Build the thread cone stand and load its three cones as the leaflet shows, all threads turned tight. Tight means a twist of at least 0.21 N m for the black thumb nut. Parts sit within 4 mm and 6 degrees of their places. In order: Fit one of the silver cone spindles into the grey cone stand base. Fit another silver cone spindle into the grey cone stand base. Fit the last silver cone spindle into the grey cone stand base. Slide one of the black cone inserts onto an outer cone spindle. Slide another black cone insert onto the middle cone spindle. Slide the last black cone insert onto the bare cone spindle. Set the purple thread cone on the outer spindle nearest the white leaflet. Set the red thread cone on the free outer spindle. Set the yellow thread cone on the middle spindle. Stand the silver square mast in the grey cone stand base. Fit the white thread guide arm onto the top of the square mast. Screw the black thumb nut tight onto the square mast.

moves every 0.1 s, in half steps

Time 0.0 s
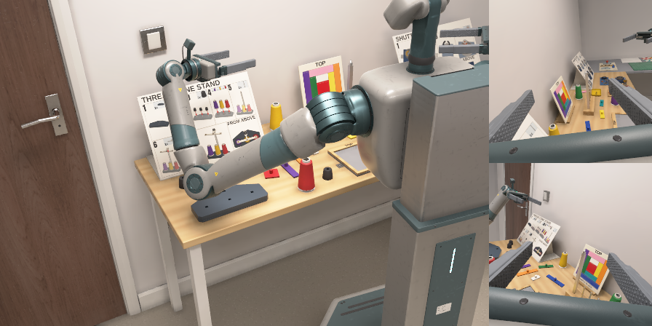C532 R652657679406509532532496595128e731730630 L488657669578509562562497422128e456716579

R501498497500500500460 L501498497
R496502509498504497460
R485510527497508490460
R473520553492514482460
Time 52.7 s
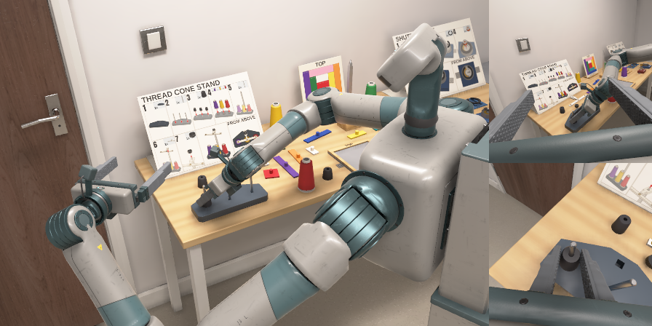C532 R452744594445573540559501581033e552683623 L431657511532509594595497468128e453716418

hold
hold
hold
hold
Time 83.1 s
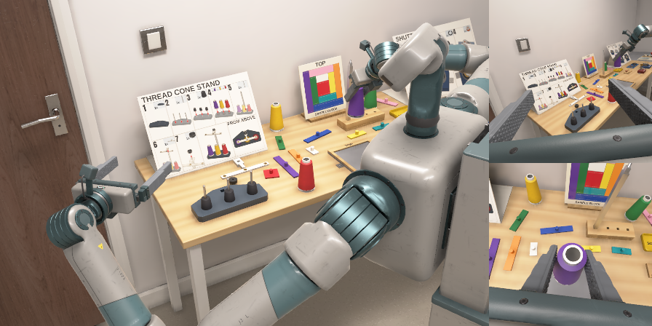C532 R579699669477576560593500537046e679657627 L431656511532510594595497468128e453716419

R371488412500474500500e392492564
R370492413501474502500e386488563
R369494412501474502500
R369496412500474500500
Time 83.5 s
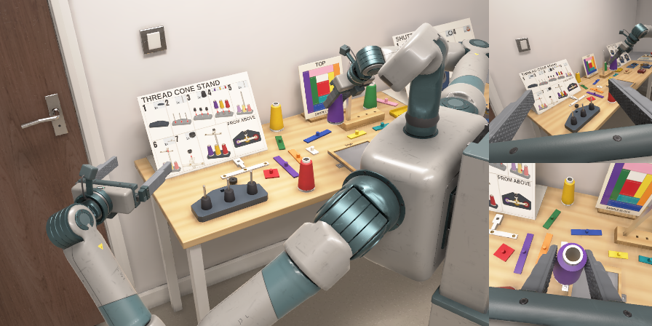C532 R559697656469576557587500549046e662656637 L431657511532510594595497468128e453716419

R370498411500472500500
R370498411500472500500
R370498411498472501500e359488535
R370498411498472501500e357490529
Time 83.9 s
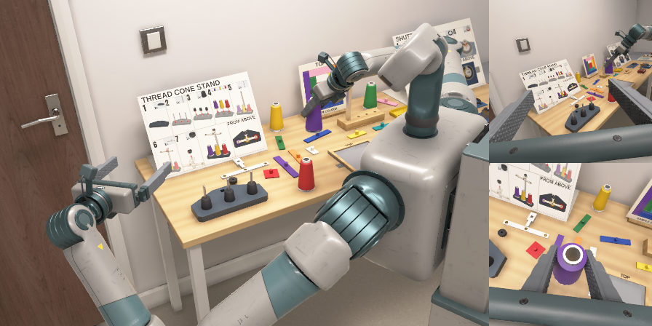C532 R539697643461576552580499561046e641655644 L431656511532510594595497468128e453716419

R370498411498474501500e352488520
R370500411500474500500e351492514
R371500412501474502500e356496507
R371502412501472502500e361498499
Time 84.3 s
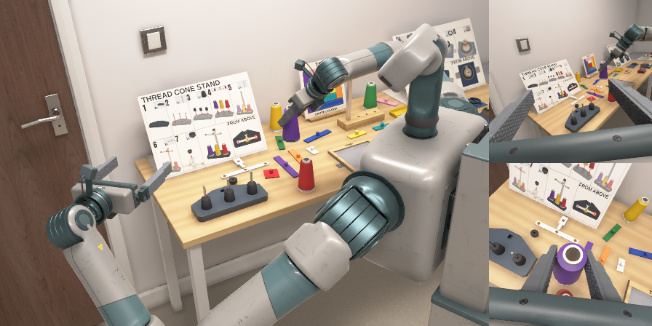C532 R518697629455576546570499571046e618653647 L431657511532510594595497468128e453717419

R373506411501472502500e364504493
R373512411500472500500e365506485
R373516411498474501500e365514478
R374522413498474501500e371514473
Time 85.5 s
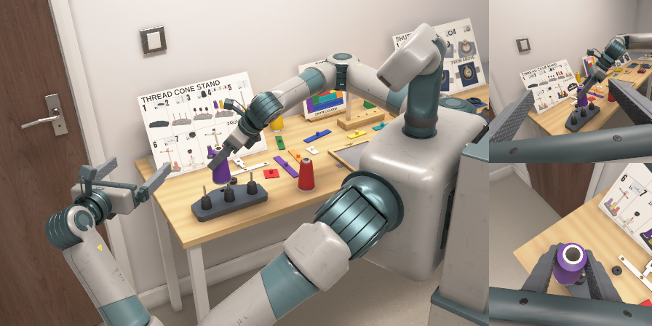C532 R464710593441576525539500592046e564660634 L430657511532509594595497468128e453716419

hold
R494500494500496500500
R502500499500498500500
hold
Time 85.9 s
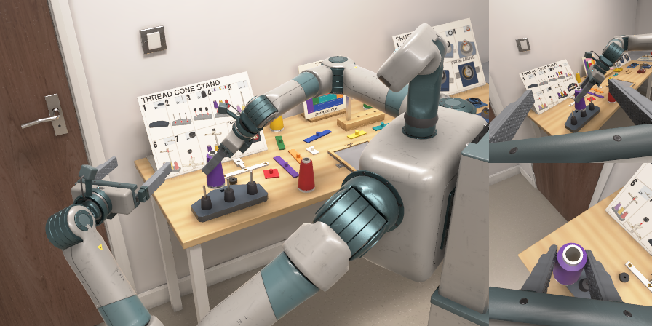C532 R459711590439576523536500593046e562661633 L431657511532509594595497468128e453716419

R503498501
hold
hold
R504496500
R505496501
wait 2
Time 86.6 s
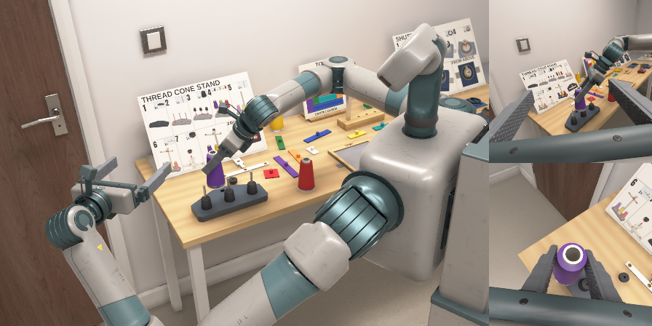C532 R460711590439576523535500594046e562661633 L431657511532509594595497468128e453716419

hold
hold
R483500507
R463500516
R447504521
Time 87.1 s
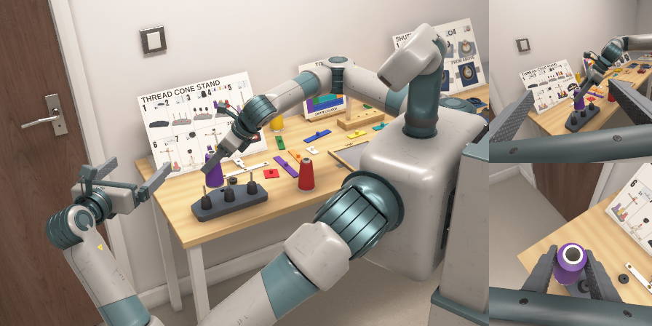C532 R459711590439576523535500594046e561662632 L431657511532509594595497468128e453716419

R446510522e475506484
R461530516e481516488
R478550510
R493570504
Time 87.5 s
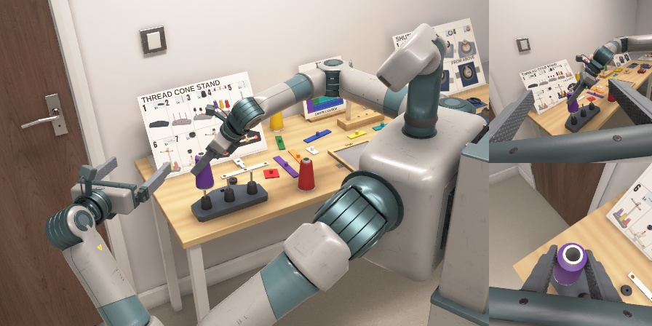C532 R451714594440576523536500593046e558663630 L430657511532509594595497468128e453716419

R498582501
R500582500
R502574499
R502564499
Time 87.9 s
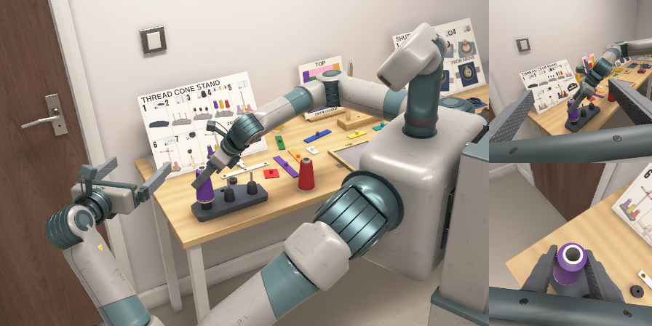C532 R450728594440576523536500593046e558672629 L431657511532509594595497468128e453716419

R504556500e502534496
R504538500
hold
hold
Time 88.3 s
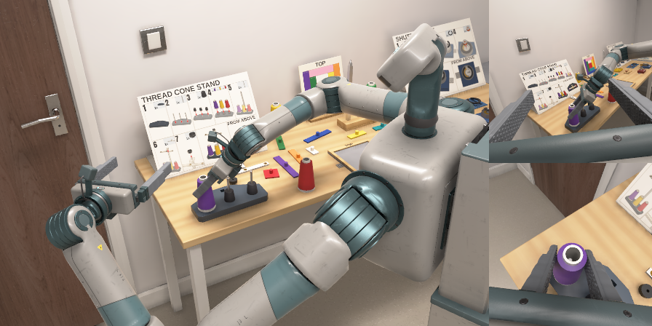C532 R450735594439576523535500594046e559676629 L431657511532509594595497468128e453717419

R503502501
hold
hold
R503502501500500500517
hold
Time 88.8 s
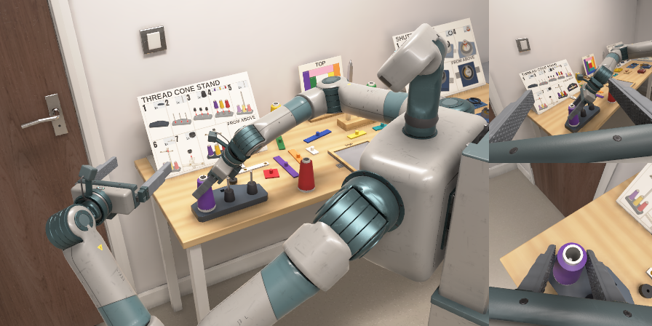C532 R450735594439576523535500594062e559676629 L431657511532509594595497468128e453717419

R503502501
hold
R506494499
R518480495
R532460488
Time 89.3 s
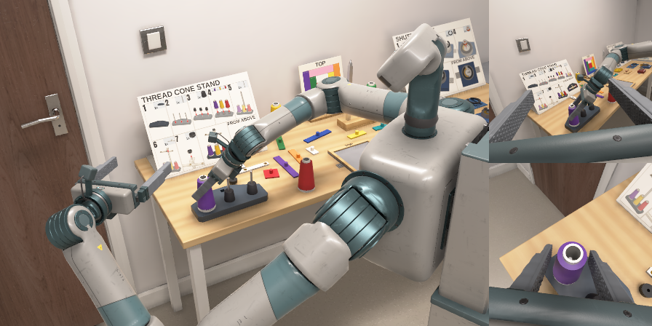C532 R450735594439576523535500594063e559676629 L431657511532509594595497468128e453717419

R552436482
R570420478
R586422485499496498500e543450531
R597434497499492498500e564454539
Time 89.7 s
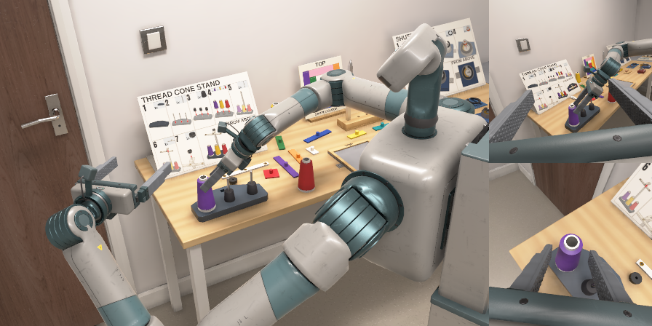C532 R459725591439576523535500594063e563671632 L431657511533509594595497468128e453717419

R611458517499486498500e595466549
R623478533499482498500e628480558
R632494544499478498500e650492557
R637502550498476497500e666490552
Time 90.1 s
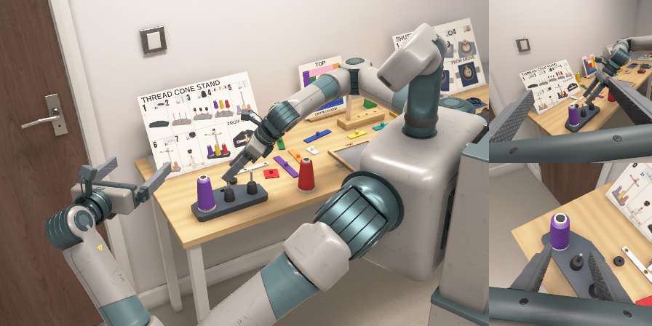C532 R474720593438576519529500596063e580666641 L431657511533509594595497468128e453717419

R637504550498474497500e674488543
R638504552498474497500
R638504552499474498500
R638504552501476497500
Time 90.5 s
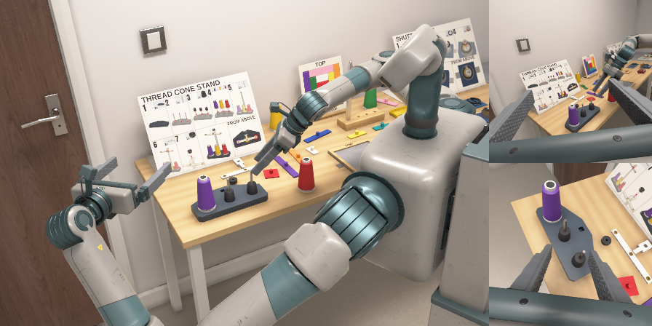C532 R497720602437577509514500599063e608665647 L431657511532509594595497468128e453717419

R638504552501476497500e692482496
R638504552500476496500
R638506552498474497500
R637508550498474497516
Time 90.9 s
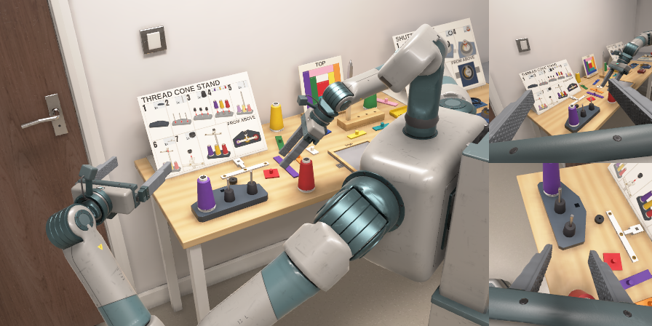C532 R518721611438578501501500600063e637662645 L431656511532509594595497468128e453717419

R635510550499476498500
R626510547499478498500
R608510539501480497500
R584508530502484499500
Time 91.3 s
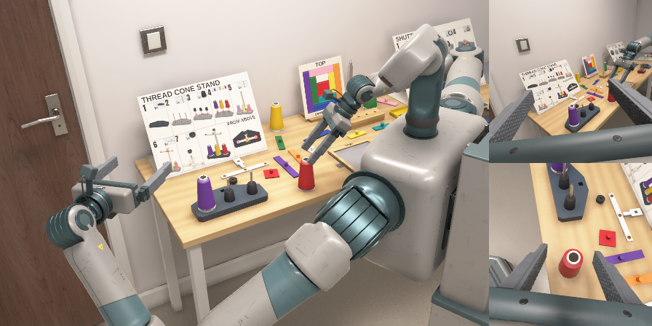C532 R538723618439579493489500599079e662661637 L431656511532509594595497468128e453717419

R552506518
R528504509500494500500
hold
hold
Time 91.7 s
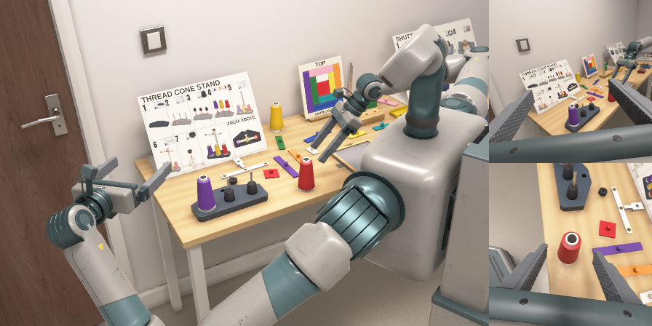C532 R544724620439579490484500599079e669661633 L431656511532510594595497468128e453717419

hold
hold
R486518496
R469540495
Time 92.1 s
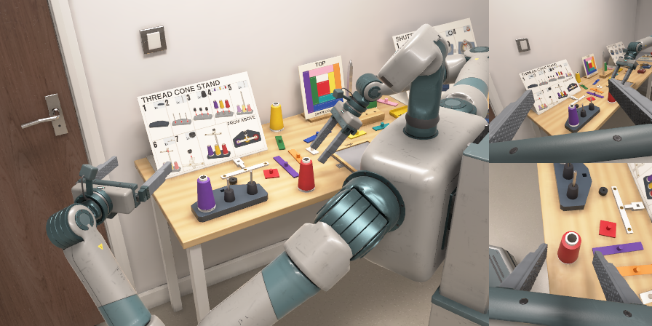C532 R544724621439579490484500599079e669661633 L431656511532509594595497468128e453717419

R448566490501500497500e431512537
R437580490
R440578488
R452566488
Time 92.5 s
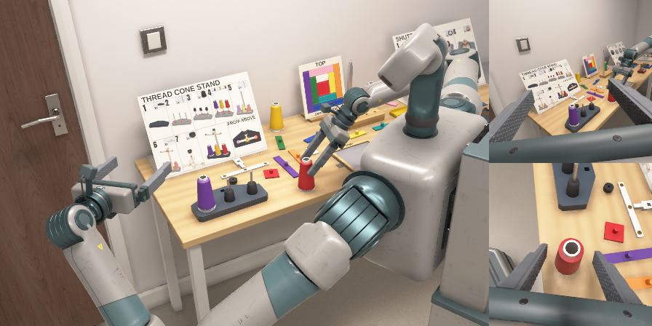C532 R534737619440580490484500599079e658664639 L431657511532510594595497468128e453716419

R470542492
hold
hold
R499502498501502502460
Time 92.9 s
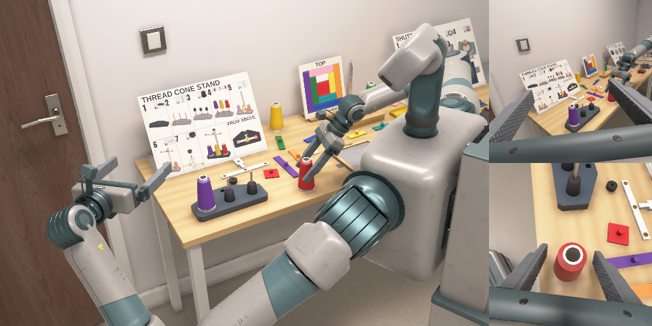C532 R531741618440580490484500599079e653666640 L431656511532509594595497468128e453717419

R500500500501500502460
R500498500500500500460
R502498499500500500460
R502498499500500500490
R502498499500500500490
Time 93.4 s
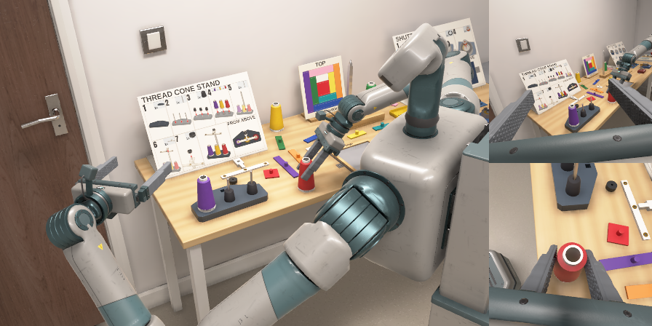C532 R531741619440580491484500599046e653666640 L431656511532509594595497468128e453717419

R502498499500500500490
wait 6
R501498497
hold
hold
hold
R501478497
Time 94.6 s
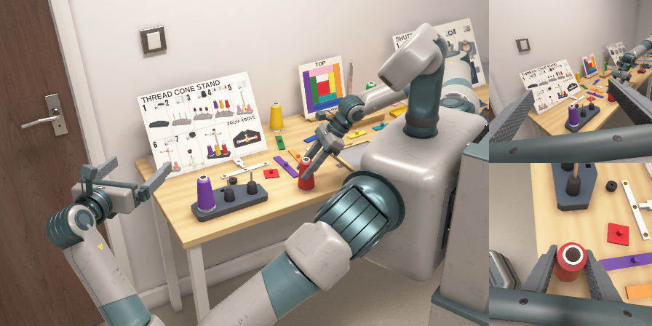C532 R531741618440580491484500599046e653666640 L431656511532509594595497468128e453717419

R499454498
R491428496500504500500
R483414494500508500500
R467414487500514500500
